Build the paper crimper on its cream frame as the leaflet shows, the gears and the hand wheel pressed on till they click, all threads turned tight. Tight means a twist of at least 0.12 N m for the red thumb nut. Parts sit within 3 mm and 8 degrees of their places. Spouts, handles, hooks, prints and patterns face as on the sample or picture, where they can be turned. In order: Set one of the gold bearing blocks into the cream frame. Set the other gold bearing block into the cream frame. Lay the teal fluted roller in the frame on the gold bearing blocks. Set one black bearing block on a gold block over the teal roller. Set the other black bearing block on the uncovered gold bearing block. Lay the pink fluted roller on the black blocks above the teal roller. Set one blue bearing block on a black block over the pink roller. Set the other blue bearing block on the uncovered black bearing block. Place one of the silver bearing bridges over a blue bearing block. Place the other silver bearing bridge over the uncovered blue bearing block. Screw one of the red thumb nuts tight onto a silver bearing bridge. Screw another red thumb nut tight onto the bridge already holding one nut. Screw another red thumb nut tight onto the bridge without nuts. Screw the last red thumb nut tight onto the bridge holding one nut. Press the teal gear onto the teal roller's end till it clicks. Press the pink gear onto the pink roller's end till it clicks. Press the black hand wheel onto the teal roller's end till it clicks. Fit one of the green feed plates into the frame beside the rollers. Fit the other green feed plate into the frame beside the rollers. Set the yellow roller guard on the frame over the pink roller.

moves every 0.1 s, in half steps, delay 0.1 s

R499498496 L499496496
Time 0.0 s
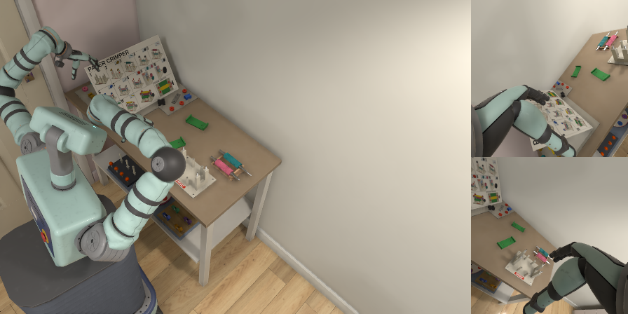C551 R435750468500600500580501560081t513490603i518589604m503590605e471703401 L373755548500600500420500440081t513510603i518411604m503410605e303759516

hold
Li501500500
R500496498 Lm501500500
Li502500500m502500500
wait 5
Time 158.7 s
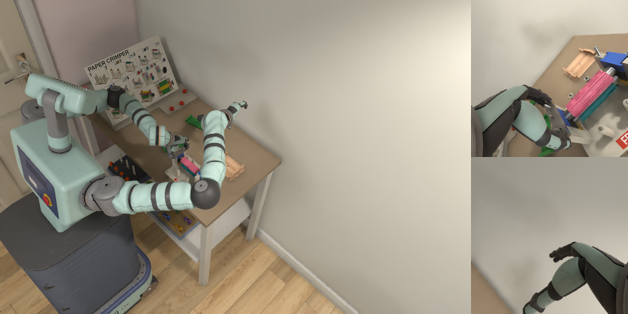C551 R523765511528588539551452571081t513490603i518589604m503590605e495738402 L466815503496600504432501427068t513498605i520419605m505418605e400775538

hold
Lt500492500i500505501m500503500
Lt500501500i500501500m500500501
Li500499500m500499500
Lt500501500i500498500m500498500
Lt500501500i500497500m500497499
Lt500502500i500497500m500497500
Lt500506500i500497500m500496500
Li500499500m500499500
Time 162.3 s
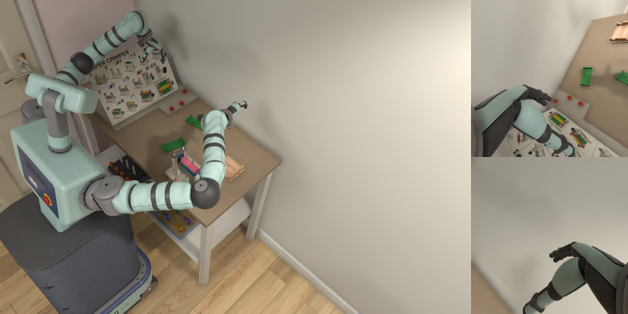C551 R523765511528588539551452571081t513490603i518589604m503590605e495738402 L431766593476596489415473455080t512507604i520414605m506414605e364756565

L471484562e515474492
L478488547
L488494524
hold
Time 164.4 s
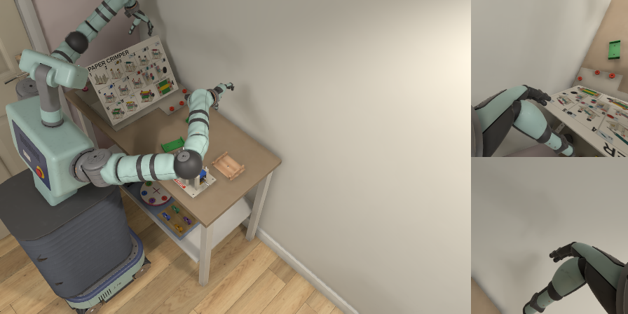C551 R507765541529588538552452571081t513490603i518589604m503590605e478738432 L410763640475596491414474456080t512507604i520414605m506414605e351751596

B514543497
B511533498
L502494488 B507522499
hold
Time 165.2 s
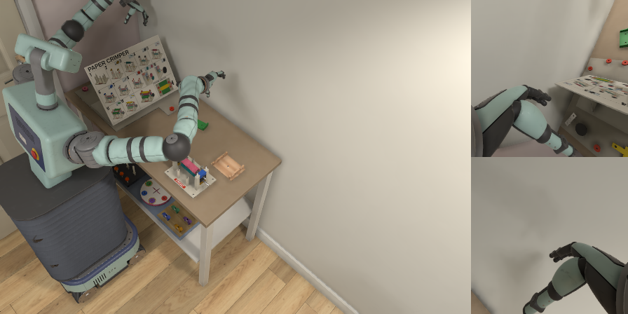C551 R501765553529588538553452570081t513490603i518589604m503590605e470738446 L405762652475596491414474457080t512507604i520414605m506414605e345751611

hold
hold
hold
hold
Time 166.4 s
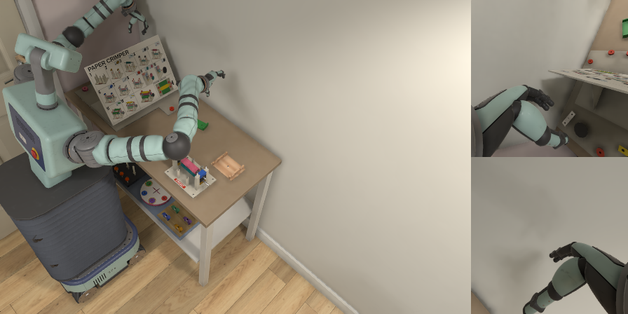C551 R500765554529588538553452570081t513490603i518589604m503590605e470738446 L404779659476596490413473459048t513492605i520432605m506430605e343760612

L498560514500504498500i500502500m500502500
L498560512503504496500t500501500i500502500m500502500
L498560512503504496500t500497500i500503500m500504500
L498560512503504496500t500500499i500501500m500501500
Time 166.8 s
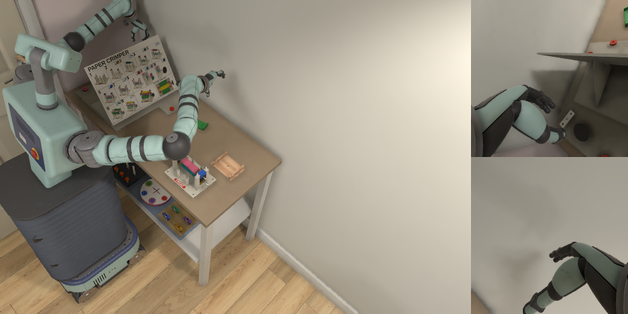C551 R500765554529588538553452570081t513490603i518589604m503590605e470738446 L404794662477597490411475462037t513486605i520437605m506436605e341767613

L498562510503504496500t500493499i499503499m500503499
L500562510505504495500t500498500i500501500m500501500
L500560510505502493500t500498500i500502500m500502500
L502560512506498491500t501494499i500504500m500504499
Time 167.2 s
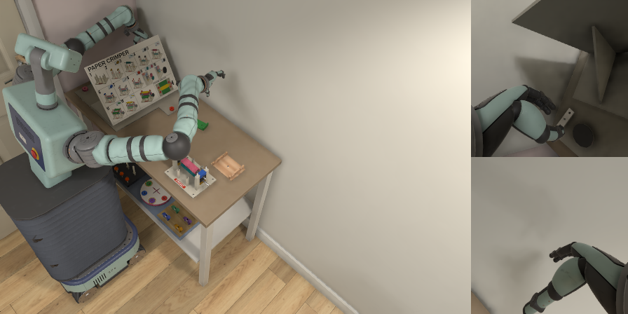C551 R500765554529588538553452570081t513490603i518589604m503590605e470738446 L405808666480598494409479464030t513482604i520440605m506439605e340775612

L504558515506496489500t500499500i500501500m500501500
L504552515506494487500i500499500
L505546517506490487500m500498501
L505538517504488487500
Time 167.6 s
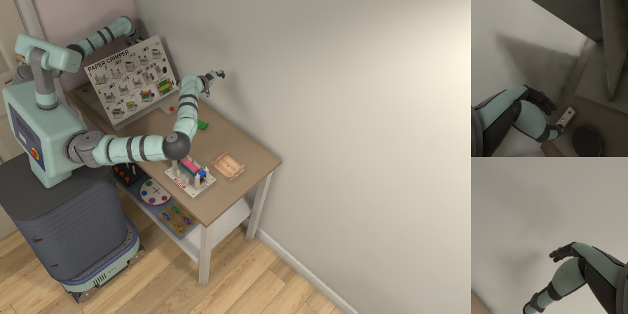C551 R500765554529588538553452570081t513490603i518589604m503590605e470738446 L406821670489599497409489460028t513481604i520441605m506441605e338782611

L504532515504488487500
L504524513504490487500
L503518509504492490500
L499508504503496494500
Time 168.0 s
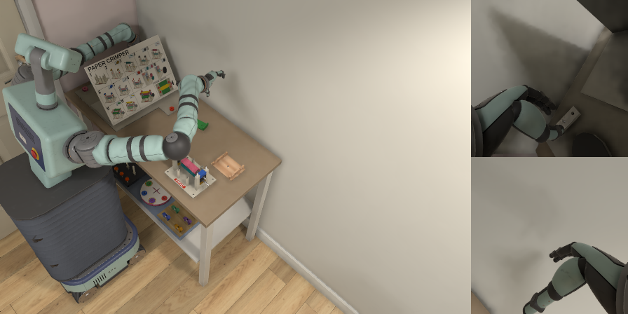C551 R500765554529588538553452570081t513490603i518589604m503590605e470738446 L408829674499600500413499451029t513481604i520440605m506440606e338787610

hold
hold
hold
L499508496
L501522496
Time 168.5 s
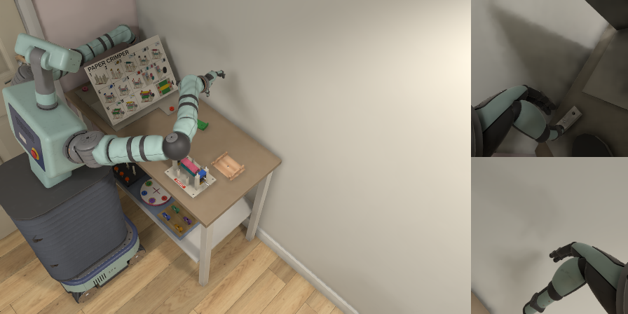C551 R500765554529588538553452570081t513490603i518589604m503590605e470738446 L408830674500600500413500451029t513481604i520440605m506440606e338788610

L500528498500500498500
L498526498
L496522497
L498516498
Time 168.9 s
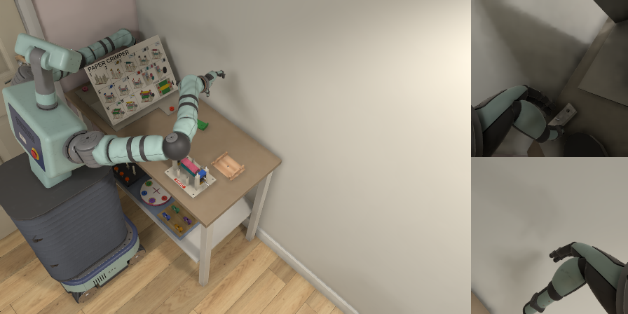C551 R500765554529588538553452570081t513490603i518589604m503590605e470738446 L408837674501600500413501451029t513481604i520440605m506440606e340790609

L499508496
hold
hold
Lt500498500i500502500m500503500
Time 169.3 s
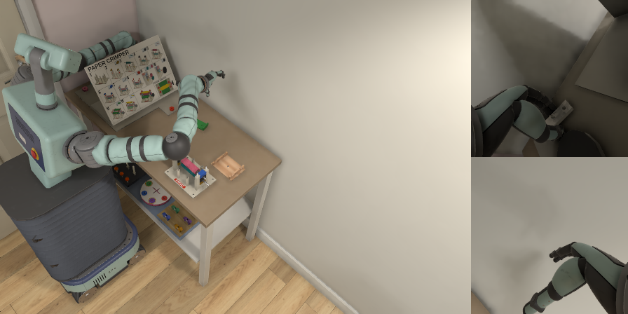C551 R500765554529588538553452570081t513490603i518589604m503590605e470738446 L408838674501600500413501451029t512481604i520440605m505440605e340790608

Lt500495500i500505500m500505500
hold
Li500505500m500506500
Lt501495500i500505500m500506500
Lt501494500i500505500m500506500
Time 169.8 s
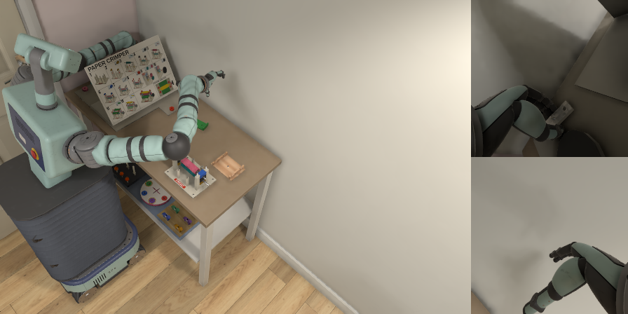C551 R500765554529588538553452570081t513490603i518589604m503590605e470738446 L408838674501600500413501451022t512480605i520445605m505445606e340790608

Li500505500m500506500
Lt500499500i500505500
Lt501494499i500501500m500503499
Lt501490497i499503498m500504497
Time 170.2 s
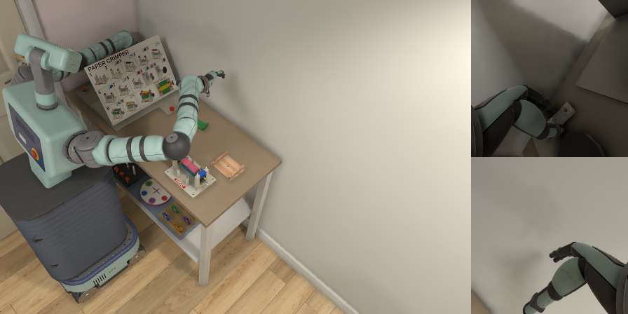C551 R500765554529588538553452570081t513490603i518589604m503590605e470738446 L409838674501600500413501451018t512479605i520449606m506449606e340790608

Lt501487497m500504497
Li499505499m499506498
Li499505499
hold
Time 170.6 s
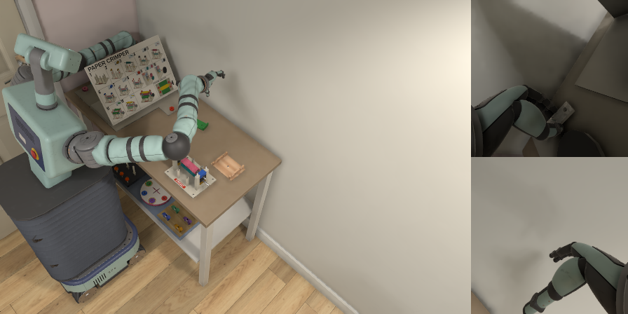C551 R500765554529588538553452570081t513490603i518589604m503590605e470738446 L408838674501600500413501451016t512478605i520449605m505449606e340790608

hold
L496496497
L496492497
L498484498
L499478496
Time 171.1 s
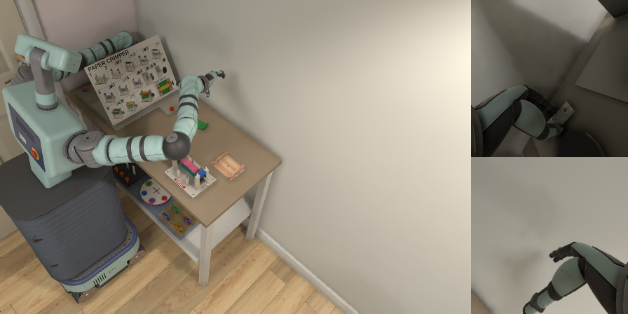C551 R500765554529588538553452570081t513490603i518589604m503590605e470738446 L408838674501600500413501451016t512478605i520449605m505449606e340790609

L497476495
L497476495
hold
L496494497
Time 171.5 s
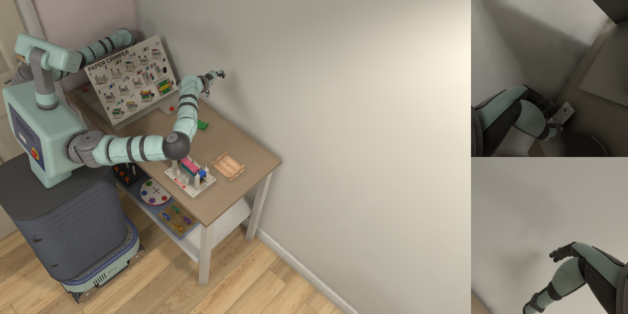C551 R500765554529588538553452570081t513490603i518589604m503590605e470738446 L408834674501600500413501451016t512478605i520449605m505449606e339789609

hold
hold
L495480491499504504500
L492464485498508510500
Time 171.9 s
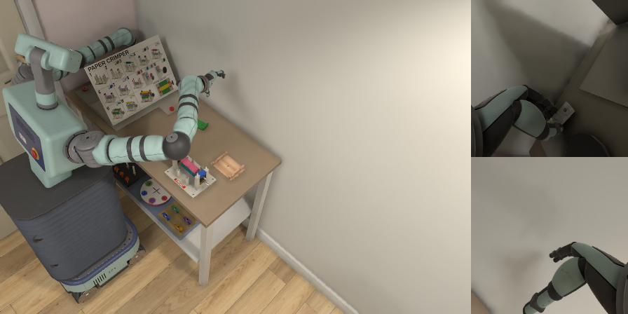C551 R500765554529588538553452570081t513490603i518589604m503590605e470738446 L408834674500600500413500451016t512478605i520449605m505449606e339789609

L491450478496510513500
L490440474495512515500
L490432476495512515500
L490428476493510515500
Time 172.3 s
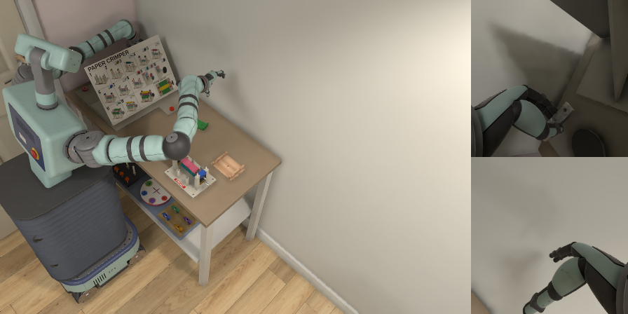C551 R500765554529588538553452570081t513490603i518589604m503590605e470738446 L406823670490599498409490459016t512478605i520449605m505449606e338785611

L492424476494506513500
L491422478494502511500
L493422479492500509500
L495422481493498507500
